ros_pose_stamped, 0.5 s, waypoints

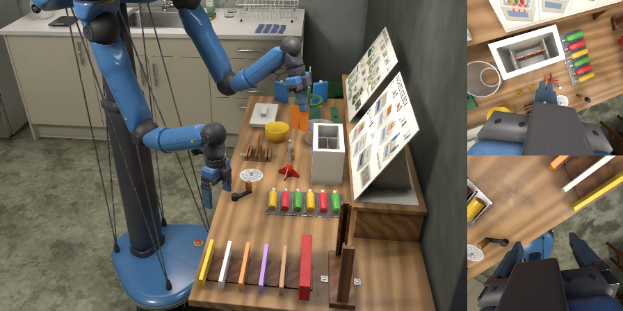R 519 -248 141, 0 0 -100, 0 -100 0, 94. L 584 223 264, 34 -12 -93, -7 -99 10, 2. Base. Camera 1268 -1237 1063, -48 70 -53, 84 55 -3
right_pose: {position: {x: 0.5193, y: -0.2481, z: 0.1415}, orientation: {x: 1.000, y: 0.000, z: 0.000, w: 0.000}}
right_gripper: {position: 0.0940}
left_pose: {position: {x: 0.5841, y: 0.2226, z: 0.2639}, orientation: {x: 0.983, y: -0.027, z: 0.173, w: 0.055}}
left_gripper: {position: 0.0017}
base: {forward: 0.0000, left: 0.0000, turn_left: 0.000}

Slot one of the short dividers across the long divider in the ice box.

right_pose: {position: {x: 0.5194, y: -0.2482, z: 0.1413}, orientation: {x: 1.000, y: 0.000, z: 0.000, w: 0.000}}
left_pose: {position: {x: 0.6996, y: 0.2482, z: 0.2447}, orientation: {x: 0.987, y: 0.094, z: 0.130, w: -0.010}}
left_gripper: {position: 0.0000}
base: {forward: -0.0001, left: -0.0001, turn_left: 0.000}
